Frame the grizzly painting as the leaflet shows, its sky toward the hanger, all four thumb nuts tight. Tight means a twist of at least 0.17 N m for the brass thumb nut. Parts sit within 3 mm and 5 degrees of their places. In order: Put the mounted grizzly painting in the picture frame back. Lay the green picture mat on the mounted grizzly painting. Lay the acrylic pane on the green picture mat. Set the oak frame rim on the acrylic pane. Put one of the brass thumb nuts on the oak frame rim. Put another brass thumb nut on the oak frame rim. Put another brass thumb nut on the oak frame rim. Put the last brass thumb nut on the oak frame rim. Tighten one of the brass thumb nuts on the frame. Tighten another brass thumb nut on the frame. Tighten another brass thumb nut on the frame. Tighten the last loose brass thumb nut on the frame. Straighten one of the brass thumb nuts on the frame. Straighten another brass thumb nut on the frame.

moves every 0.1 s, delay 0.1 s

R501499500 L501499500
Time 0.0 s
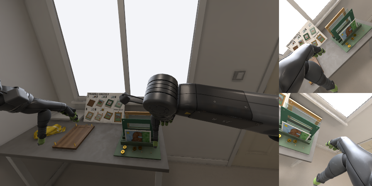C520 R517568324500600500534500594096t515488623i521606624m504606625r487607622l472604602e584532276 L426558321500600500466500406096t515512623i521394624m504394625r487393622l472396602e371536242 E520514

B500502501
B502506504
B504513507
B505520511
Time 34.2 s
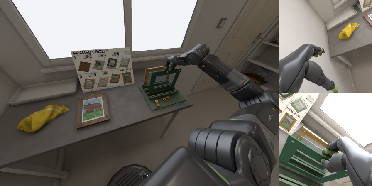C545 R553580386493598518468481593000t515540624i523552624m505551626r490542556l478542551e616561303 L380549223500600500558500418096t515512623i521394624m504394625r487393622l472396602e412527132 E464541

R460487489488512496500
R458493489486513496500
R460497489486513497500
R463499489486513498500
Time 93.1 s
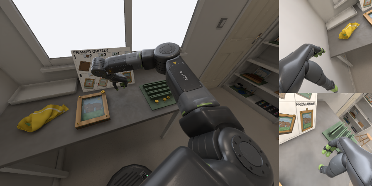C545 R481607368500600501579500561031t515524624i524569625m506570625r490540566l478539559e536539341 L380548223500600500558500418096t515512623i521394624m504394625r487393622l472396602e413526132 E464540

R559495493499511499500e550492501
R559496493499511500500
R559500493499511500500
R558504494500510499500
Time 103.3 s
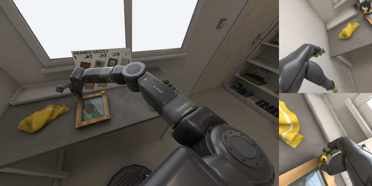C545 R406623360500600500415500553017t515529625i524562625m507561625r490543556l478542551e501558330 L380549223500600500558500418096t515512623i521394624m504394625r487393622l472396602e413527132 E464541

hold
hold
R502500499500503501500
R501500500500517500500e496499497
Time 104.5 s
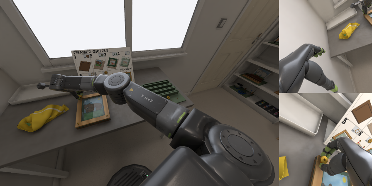C545 R405623361499600499495501600017t513529625i524560625m506561625r490543556l478542551e481563311 L380549223500600500558500419096t515512623i521394624m504394625r487393622l472396602e413526132 E464540

R502500500
hold
hold
Rt501511497i499496499m500493497
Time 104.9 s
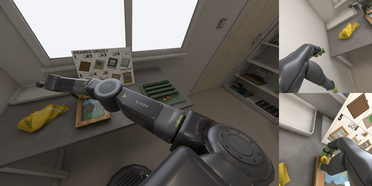C545 R406623361500600499500501600017t514529625i524561625m506561625r490543556l478542551e480563309 L380549223500600500558500418096t515512623i521394624m504394625r487393622l472396602e413526132 E464541

Rt500503499i500499499m500498499
Rt500499500i500501500m500501500
Rt500499500i500501500m500501500
Rt500499500i500502500m500502500
Rt500498500i500503500m500503500
Rt500494500i500507500m500507500r500499502l500499501
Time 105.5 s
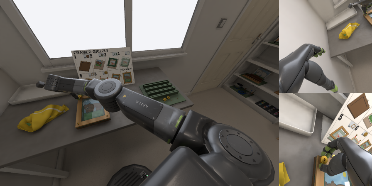C545 R406624361500600499500501600022t514526625i524563625m506564625r490543556l478542551e480563309 L380549223500600500558500418096t515512623i521394624m504394625r487393622l472396602e414526132 E464541

Rt501496499r500498503l501498503
Rt501498499r501497504l501498506
Rr500499506l500500504
Rt500501500l500500502
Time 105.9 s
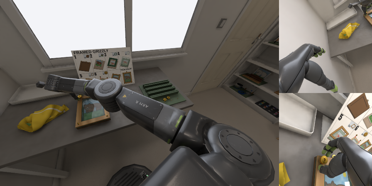C545 R406624361500600500500500600032t515523624i524569625m506570625r490540561l478540556e480563309 L380549223500600500558500418096t515512623i521394624m504394625r487393622l472396602e414526132 E464541

Rr500500504l500500502
hold
Rr500500502
Rl501500501
hold
R503493500500501501500
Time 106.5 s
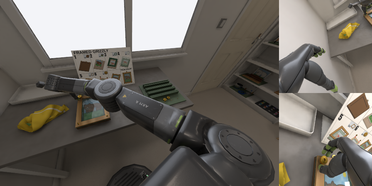C545 R406624361500600500500500600031t515524624i524569625m506570625r490540566l479540559e480563309 L380549223500600500558500418096t515512623i521394624m504394625r487393622l472396602e414526132 E464541

R505484500l500499501
R516479501500504500500
R530481501500507500500e530491536
R543483502500510500500e540493541
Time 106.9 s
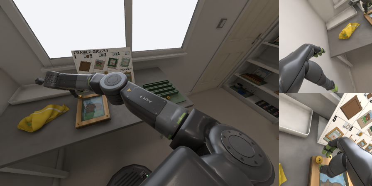C545 R411617361500600500506500600031t515524624i524569625m506570625r490540566l479539560e488559319 L380549223500600500558500418096t515512623i521394624m504394625r487393622l472396602e414526132 E464540

R551485502500513500500
R555486502499515500500
R558488501499517500500
R557489502499518499500
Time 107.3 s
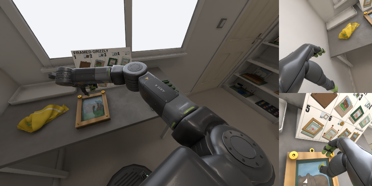C545 R432612361498600500526500597031t515524624i524569625m506570625r490540566l479539560e506556333 L380549223500600500558500418096t515512623i521394624m504394625r487393622l472396602e413526132 E464541

R557491502499519499500
R557492502499520499500e535490516
R556493502499520499500e535481513
R554494502499520499500e531472509
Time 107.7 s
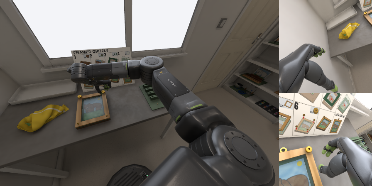C545 R455608362499600500550500586031t515524624i524569625m506570625r490540566l479539560e521551339 L380548223500600500558500418096t515512623i521394624m504394625r487393622l472396602e413526132 E464541

R552495502499520499500e529468505
R552496502500521499500e529469503
R552496502500521500500e530474502
R552498502499520500500e530479501
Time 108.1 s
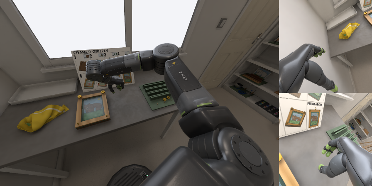C545 R475607362499600501572500569031t515524624i524569625m506570625r490540566l479539560e533539341 L380548223500600500558500418096t515512623i521394624m504394625r487393622l472396602e413526132 E464541

R551497503499520500500e532481500
R552499503499520499500
R552501502499520499500
R552500503499520499500
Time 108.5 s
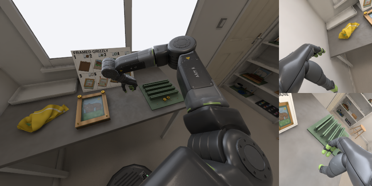C545 R496606363499600501589501546031t515524624i524569625m506570625r490540566l479539560e547535341 L380548223500600500558500418096t515512623i521394624m504394625r487393622l472396602e413527132 E464541

R553501502499520500500
R554502502500520500500
R556504502500520500500
R556506503499519499500e542507492
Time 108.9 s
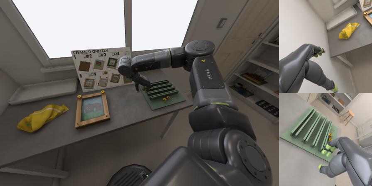C545 R517607363499600501598501520031t515524624i524569625m506570625r490540566l479539560e565538340 L380548223500600500558500418096t515512623i521394624m504394625r487393622l472396602e413527132 E464541

R557508503499518499500e542508490
R555510502500517499500e541510488
R556514502500517500500e541514486
R552516502500515500500e537515484
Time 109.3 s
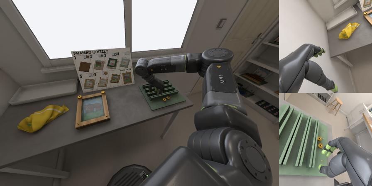C545 R540612364499600500600501495031t515524624i524569625m506570625r490540566l479539560e582542334 L380549223500600500558500418096t515512623i521394624m504394625r487393622l472396602e413527132 E464540

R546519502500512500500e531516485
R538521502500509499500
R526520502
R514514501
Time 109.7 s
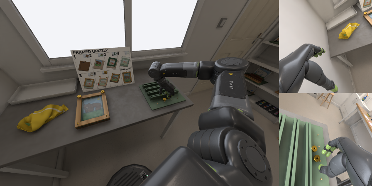C545 R556620364499600500598501482031t515524624i524569625m506570625r490540566l479539560e592547329 L380548223500600500558500418096t515512623i521394624m504394625r487393622l472396602e412526132 E464541

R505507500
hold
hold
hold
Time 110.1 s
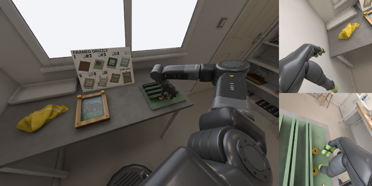C545 R557622364500600500598500482031t515524624i524569625m506570625r490540566l479539560e593548328 L380548223500600500558500418096t515512623i521394624m504394625r487393622l472396602e413526132 E464541

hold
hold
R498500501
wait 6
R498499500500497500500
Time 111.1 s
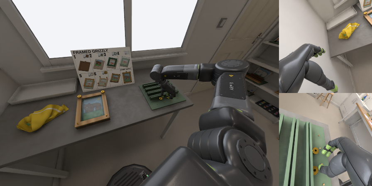C545 R557622364500600500598500482031t515524624i524569625m506570625r490540566l479539560e592548329 L380548223500600500558500418096t515512623i521394624m504394625r487393622l472396602e413526132 E464541

R495498501500492500500
R493496502500488500500
R491496503500485500500
R490497503500483500500
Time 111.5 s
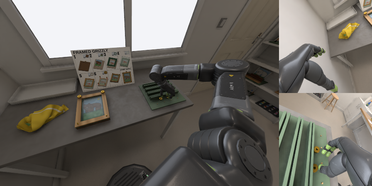C545 R555621365500600500600500497031t515524624i524569625m506570625r490540566l479539560e592548329 L380548223500600500558500418096t515512623i521394624m504394625r487393622l472396602e413526132 E464541

R490498503500483500500
R490500503500485500500
R491501502500487500500
R493501501500490500500
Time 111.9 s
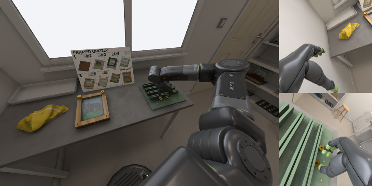C545 R551621366500600500598500519031t515524624i524569625m506570625r490540566l479539560e592548329 L380548223500600500558500418096t515512623i521394624m504394625r487393622l472396602e413526132 E464541

R495501501500493500500
R498501501500496500500
R499500501
hold
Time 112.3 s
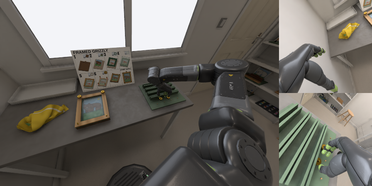C545 R550621366500600500597500525031t515524624i524569625m506570625r490540566l479539560e592548329 L380548223500600500558500418096t515512623i521394624m504394625r487393622l472396602e413526132 E464541

hold
R500506501
R500512501500499500500
R500515501
R500514500
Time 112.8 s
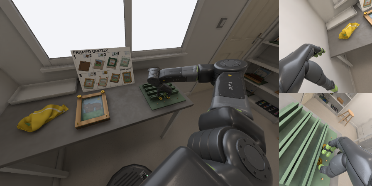C545 R550624366500600500597500526031t515524624i524569625m506570625r490540566l479539560e591548329 L380548223500600500558500418096t515512623i521394624m504394625r487393622l472396602e413526132 E464541

R500512500
R500511500e495499503
R500506501
hold
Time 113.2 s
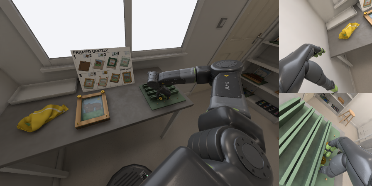C545 R550629366500600500597500526031t515524624i524569625m506570625r490540566l479539560e589549330 L380548223500600500558500418096t515512623i521394624m504394625r487393622l472396602e413526132 E464541

Ri500501501
Rt500502500i500499501m500498500
R499500500t500505500i500496500m500495500
Ri500494500
Rt500504500i500494500m500495500
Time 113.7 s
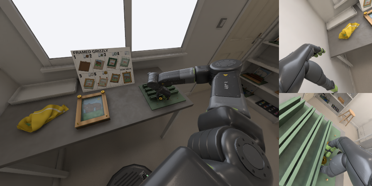C545 R550629366500600500597500526026t515526624i524568625m506567625r490540566l479539560e589549331 L380548223500600500558500418096t515512623i521394624m504394625r487393622l472396602e413527132 E464541

Rt500504500i500495500m500495500
Rt500504500i500493499m500495500
Rt500499500i500498499m500495500
Rt500501500i500498500m501500500
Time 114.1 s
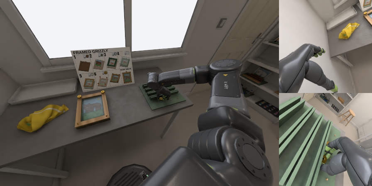C545 R550629366500600500597500526018t515529625i524563626m506561625r490540566l479539560e589549331 L380548223500600500558500418096t515512623i521394624m504394625r487393622l472396602e413527132 E464541

Rt501507498i499496499m500498499r500500499l500500499
Rt501514496i499494498m500497497r500500497l501500497
Rt502516495i499492497m500494497
Rt501514496r500500497l501501497
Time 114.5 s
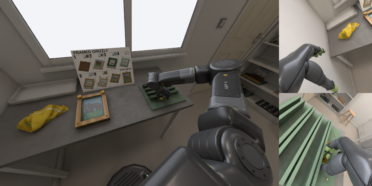C545 R550629366500600500597500526016t515531624i524563626m506561625r490540564l479539558e589549331 L380548223500600500558500418096t515512623i521394624m504394625r487393622l472396602e413527132 E464541

Rr500500497l501501497
R500500501i499492498
Rr500500497l500500498
hold
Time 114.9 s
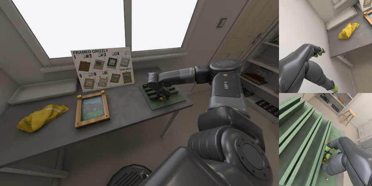C545 R550630366500600500597500526016t515531624i524562625m507560625r490540560l479540554e589549331 L380548223500600500558500418096t515512623i521394624m504394625r487393622l472396602e413527132 E464541

R500494500t502514496r500501497l500500498
R500484499
R495476496500498500500
R487474491500495499500t502513496r500501498l500501499
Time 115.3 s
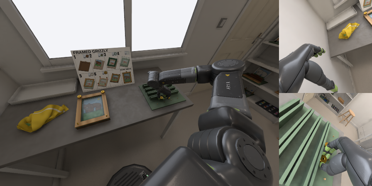C545 R549624366500600500596500527016t515531624i525563626m507560625r490541558l479540552e591548329 L380548223500600500558500418096t515512623i521394624m504394625r487393622l472396602e413527132 E464540

R473477486500490499500
R459481482500484500500
R450485479499479500500r499501499l500501499
R446488477499476500500e466485516
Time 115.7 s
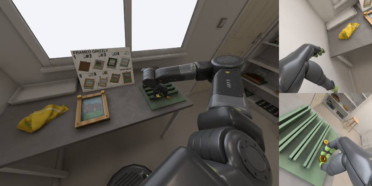C545 R535616359500600500589500546016t515531624i525563626m507560625r490542556l478541551e585544333 L380548223500600500558500418096t515512623i521394624m504394625r487393622l472396602e413527132 E464541

R447491477499474500500
R446492477500472500500
R446493477500471500500
R446494477500470500500
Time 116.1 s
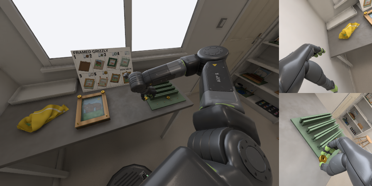C545 R513613350501600500565499576016t515531624i525563626m507560625r490542556l478542551e569539339 L380548223500600500558500418096t515512623i521394624m504394625r487393622l472396602e413527132 E464541

R446495478499469501500e461489507
R447496478499468501500
R446497478499468501500
R447498478500468500500
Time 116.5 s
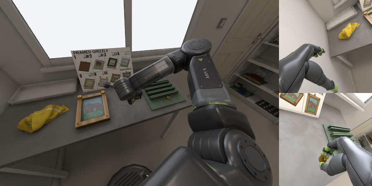C545 R491612340501600500526500597016t515531624i525563626m507560625r490542556l478542551e553536341 L380549223500600500558500418096t515512623i521394624m504394625r487393622l472396602e413527132 E464540

R447498479500468501500
R446499479500467501500e467494498
R446500479499469501500
R446500479500470501500t503513496i498491497r500501500
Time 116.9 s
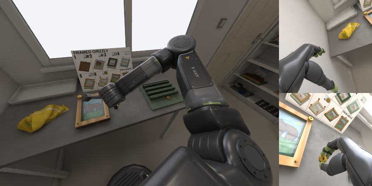C545 R469612332501600500481500598016t515531624i525563626m507560625r490542556l478542551e539534341 L380549223500600500558500418096t515512623i521394624m504394625r487393622l472396602e413527132 E464540

R446502478500470501500
R447503478500471501500
R448503478499474501500
R448505478499476501500
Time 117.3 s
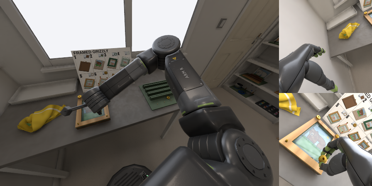C545 R447613322501600500444501583016t516531624i524563625m507560624r490543556l478542551e525536339 L380549223500600500558500418096t515512623i521394624m504394625r487393622l472396602e413527132 E464541

R449506479500478501500
R453509481500481501500
R461509484500487501500
R472509489e475506489
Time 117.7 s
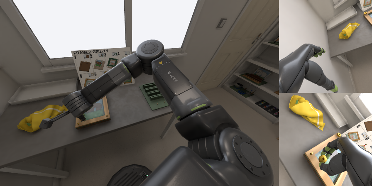C545 R428617314501600500424501565016t516531624i524563625m507560624r490543556l478542551e511540334 L380549223500600500558500418096t515512623i521394624m504394625r487393622l472396602e413527132 E464541

R484506494e485503493
hold
Rt500509497i499494498m499498499
hold
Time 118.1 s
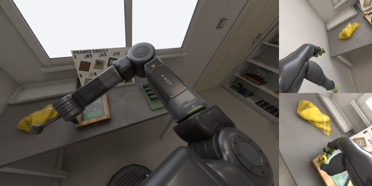C545 R423618312501600500424500564016t516530624i524563625m506560624r490543556l478542551e507540332 L380548223500600500558500418096t515512623i521394624m504394625r487393622l472396602e413526132 E464541

Rt501510498
hold
hold
hold
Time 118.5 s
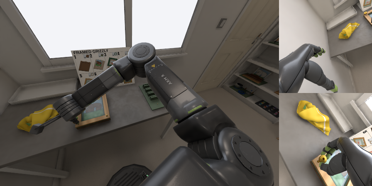C545 R423618312500600500424500565016t516530624i524563625m506560625r490543556l478542551e507540333 L380548223500600500558500418096t515512623i521394624m504394625r487393622l472396602e413526132 E464541

hold
R502499501
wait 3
R501500500
R502503500
